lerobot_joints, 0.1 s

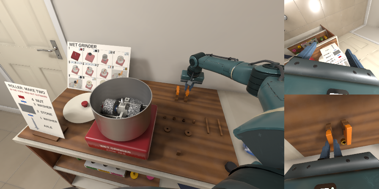R joints 70 59 -83 54 81 -66 -143, 534 -562 931, 16 -13 -98, 64 76 0, 13. L joints 128 78 -103 126 88 -92 -25, 408 342 1216, 43 11 -90, 85 30 44, 96. Torso joints 495. Base. Camera 104 -38 1431, 67 -34 -66, -46 -89 0
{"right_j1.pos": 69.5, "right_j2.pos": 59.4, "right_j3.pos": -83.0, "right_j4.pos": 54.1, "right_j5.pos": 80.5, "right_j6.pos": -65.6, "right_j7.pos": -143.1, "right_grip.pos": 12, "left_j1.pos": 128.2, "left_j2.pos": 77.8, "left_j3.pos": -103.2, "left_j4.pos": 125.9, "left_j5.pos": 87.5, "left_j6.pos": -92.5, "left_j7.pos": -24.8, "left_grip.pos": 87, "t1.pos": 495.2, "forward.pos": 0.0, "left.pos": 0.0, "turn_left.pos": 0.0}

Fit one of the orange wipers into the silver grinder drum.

{"right_j1.pos": 71.8, "right_j2.pos": 60.9, "right_j3.pos": -82.3, "right_j4.pos": 56.6, "right_j5.pos": 79.8, "right_j6.pos": -68.7, "right_j7.pos": -142.5, "right_grip.pos": 0, "left_j1.pos": 128.2, "left_j2.pos": 77.8, "left_j3.pos": -103.2, "left_j4.pos": 125.9, "left_j5.pos": 87.5, "left_j6.pos": -92.5, "left_j7.pos": -24.8, "left_grip.pos": 87, "t1.pos": 495.2, "forward.pos": -0.1, "left.pos": -0.1, "turn_left.pos": 0.0}
